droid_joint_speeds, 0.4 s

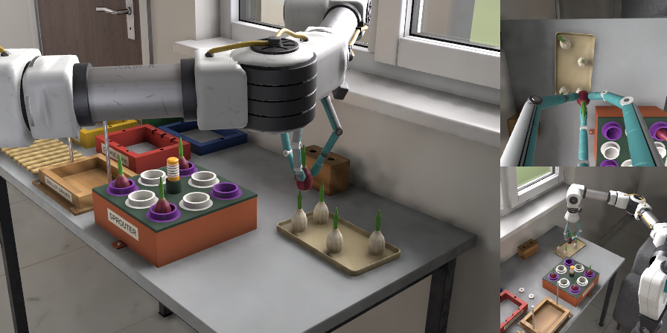R joints 99 41 -86 75 -91 95 63, 652 -206 139, 1 -1 -100, -87 49 -1, 22, tips 0 -17 199, 14 8 200, -15 9 200. Torso joints 252. Base. Camera -129 -1004 605, 59 72 -38, 78 -63 0

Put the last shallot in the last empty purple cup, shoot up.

[-0.03, -0.14, 0.03, 0.46, 0.03, 0.01, 0.60, 0.96, 0.000, 0.000, 0.000, 0.000, 0.000, 0.000, 0.000, 0.000, 0.000, 0.000, 0.000, 0.000, 0.000]
